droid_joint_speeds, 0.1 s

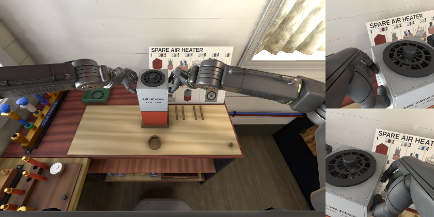R joints 80 43 -87 116 46 -53 99, 530 -21 1047, 3 57 -82, 100 -4 1, 14, tips 12 21 89, 14 58 89, 6 37 61, -8 34 54, -18 33 49. L joints 100 54 -110 117 54 -35 96, 531 95 1046, 1 -58 -82, -100 0 -1, 14, tips 12 -21 89, 15 -57 88, 6 -37 60, -8 -34 54, -18 -33 48. Torso joints 770. Base. Head 0 53. Camera 129 0 1432, 60 0 -80, 0 -100 0

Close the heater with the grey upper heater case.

[-0.02, -0.01, 0.00, -0.02, -0.02, 0.01, 0.00, 0.79, 0.000, 0.000, 0.000, 0.000, 0.000, 0.000, 0.000, 0.000, 0.000, 0.000, 0.000, 0.000, 0.000, 0.000, 0.000, -0.02, 0.00, 0.00, -0.01, -0.01, 0.01, 0.00, 0.79, 0.000, 0.000, 0.000, 0.000, 0.000, 0.000, 0.000, 0.000, 0.000, 0.000, 0.000, 0.000, 0.000, 0.000, 0.000, 0.000, 0.000, 0.000, 0.00, 0.00, 0.00]
